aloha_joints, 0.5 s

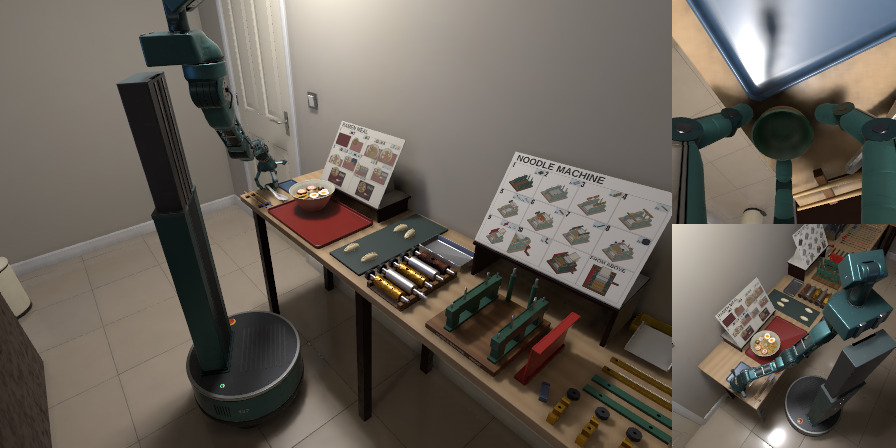R joints -80 33 45 -17 -41 -153, 195 522 20, 0 0 -100, -46 -89 0, 70, tips 0 -43 152, 38 22 152, -38 22 152. Torso joints 787. Base. Camera 318 -1346 836, 10 86 -50, 99 -14 -5
[-1.396, 0.583, 0.791, -0.302, -0.722, -2.676, 0.48, 0.000, -0.043, 0.152, 0.038, 0.022, 0.152, -0.038, 0.022, 0.152, 0.787, 0.000, 0.000, 0.000]

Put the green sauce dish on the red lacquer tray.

[-1.396, 0.582, 0.793, -0.302, -0.723, -2.677, 0.37, 0.000, -0.034, 0.153, 0.030, 0.018, 0.152, -0.031, 0.018, 0.152, 0.788, 0.000, 0.000, 0.000]
